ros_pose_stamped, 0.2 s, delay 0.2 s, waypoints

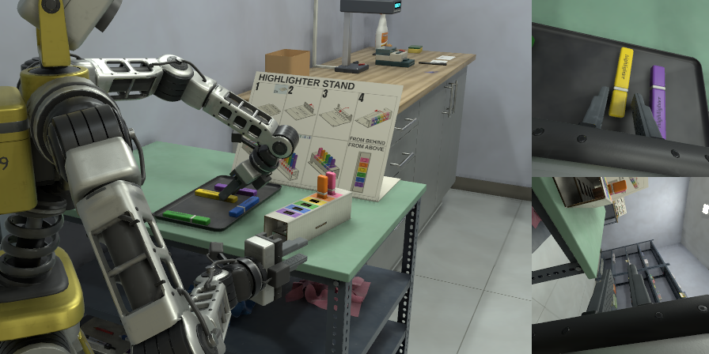R 423 -106 917, 92 39 0, 0 -1 100, 22. L 456 331 878, -42 56 -71, 80 60 0, 34. Base. Camera -81 -1064 1434, 39 86 -33, 91 -41 1
right_pose: {position: {x: 0.4233, y: -0.1056, z: 0.9170}, orientation: {x: 0.393, y: 0.587, z: 0.591, w: 0.391}}
right_gripper: {position: 0.0218}
left_pose: {position: {x: 0.4557, y: 0.3306, z: 0.8782}, orientation: {x: -0.414, y: -0.827, z: -0.170, w: 0.340}}
left_gripper: {position: 0.0338}
base: {forward: 0.0000, left: 0.0000, turn_left: 0.000}

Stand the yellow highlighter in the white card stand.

right_pose: {position: {x: 0.4237, y: -0.1064, z: 0.9168}, orientation: {x: 0.391, y: 0.588, z: 0.591, w: 0.390}}
left_pose: {position: {x: 0.4559, y: 0.3304, z: 0.8719}, orientation: {x: -0.410, y: -0.829, z: -0.169, w: 0.341}}
base: {forward: 0.0000, left: 0.0001, turn_left: 0.000}
